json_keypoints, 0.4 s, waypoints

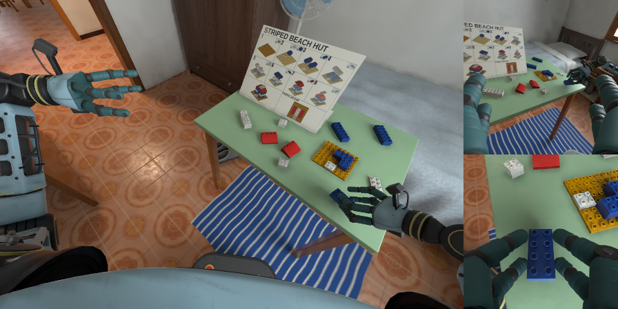R 351 -311 774, 60 46 -65, 61 -79 0, 25, tips 19 -21 131, 19 20 131, -19 23 132, -19 -23 132. L 431 280 1030, 29 -95 -13, -93 -31 21, 112, tips 19 66 131, 19 -66 131, -19 -66 131, -19 66 131. Base. Camera 123 9 1261, 58 7 -81, 12 -99 0
{"right": {"points": [278.8, -366.3, 851.7, 337.3, -293.0, 773.6, 364.5, -328.6, 773.5], "thumb": [18.6, -20.7, 130.8], "index": [18.6, 20.4, 131.2], "middle": [-18.6, 22.8, 131.6], "ring": [-18.6, -22.6, 131.5]}, "left": {"points": [396.6, 394.3, 1045.5, 369.8, 260.1, 1043.7, 492.0, 300.7, 1016.3], "thumb": [18.6, 66.1, 131.0], "index": [18.6, -66.1, 131.0], "middle": [-18.6, -66.1, 131.0], "ring": [-18.6, 66.2, 131.0]}, "base": [0.0, 0.0, 0.000]}

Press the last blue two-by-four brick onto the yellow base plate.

{"right": {"points": [330.3, -300.3, 855.8, 410.1, -249.9, 778.4, 424.5, -293.1, 778.4], "thumb": [18.6, -20.8, 130.6], "index": [18.6, 20.9, 131.3], "middle": [-18.6, 18.8, 130.6], "ring": [-18.6, -18.7, 130.6]}, "left": {"points": [396.8, 394.3, 1045.4, 370.0, 260.1, 1043.7, 492.2, 300.7, 1016.1]}, "base": [-0.1, 0.0, 0.000]}
